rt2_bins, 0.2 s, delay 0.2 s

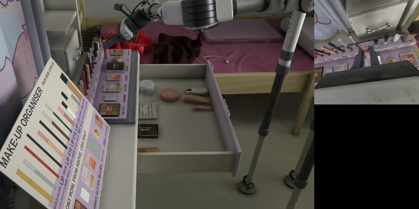R 839 -295 255, 77 -13 -62, -16 -99 0, 18. Base. Camera 884 899 804, -17 -80 -58, -98 20 2

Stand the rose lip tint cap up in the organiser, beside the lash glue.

0 138 127 124 127 127 129 224 128 128 128
